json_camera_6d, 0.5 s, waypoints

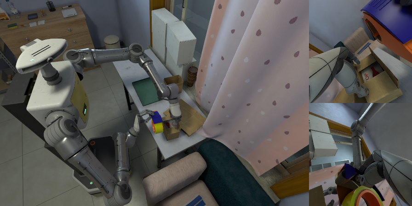R -14 72 1085, 93 -33 16, -28 -92 -27, 0, tips 17 43 133, 24 57 136, 7 56 134, -11 54 130. L 131 130 1172, 1 65 76, -30 -72 63, 55, tips 11 -2 134, 16 -100 135, 7 -47 80, -11 -43 71. Base. Camera 1881, 0 -61 -79
{"right": {"position": [-0.014, 0.072, 1.085], "rotation": [-0.233, -0.212, 0.949, -0.277, -0.921, -0.274], "gripper": 0.000, "thumb": [0.017, 0.043, 0.133], "index": [0.024, 0.057, 0.136], "middle": [0.007, 0.056, 0.134], "ring": [-0.011, 0.054, 0.130]}, "left": {"position": [0.131, 0.130, 1.172], "rotation": [-0.955, 0.234, -0.184, -0.297, -0.719, 0.628], "gripper": 0.055, "thumb": [0.011, -0.002, 0.134], "index": [0.016, -0.100, 0.135], "middle": [0.007, -0.047, 0.080], "ring": [-0.011, -0.043, 0.071]}, "base": [0.000, 0.000, 0.000]}

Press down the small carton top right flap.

{"right": {"position": [-0.019, 0.066, 1.103], "rotation": [-0.289, -0.198, 0.937, -0.285, -0.916, -0.282], "gripper": 0.000, "thumb": [0.010, 0.077, 0.116], "index": [0.019, 0.030, 0.122], "middle": [0.006, 0.052, 0.132], "ring": [-0.011, 0.051, 0.129]}, "left": {"position": [0.133, 0.139, 1.182], "rotation": [-0.955, 0.237, -0.179, -0.297, -0.753, 0.587], "gripper": 0.054, "thumb": [0.011, -0.003, 0.134], "index": [0.016, -0.100, 0.135], "middle": [0.007, -0.047, 0.080], "ring": [-0.011, -0.043, 0.070]}, "base": [0.000, 0.000, 0.000]}
